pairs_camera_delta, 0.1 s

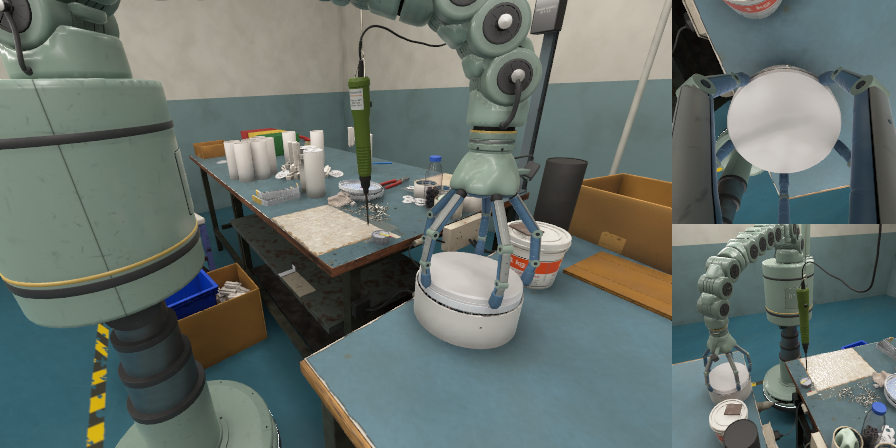R 220 78 504, 0 94 35, -57 29 -77, 150, tips 0 -82 192, 78 -25 192, 48 66 192, -48 66 192, -77 -25 192. Camera 363, -4 -92 -40

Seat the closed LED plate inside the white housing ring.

position x=+1 y=+1 z=+1 rotation rx=+2.3 ry=+0.7 rz=-1.9 grip=-15 thumb thumb_x=+0 thumb_y=+20 thumb_z=+1 index index_x=-34 index_y=+11 index_z=+2 middle middle_x=-20 middle_y=-29 middle_z=+2 ring ring_x=+20 ring_y=-28 ring_z=+2 little little_x=+34 little_y=+11 little_z=+1
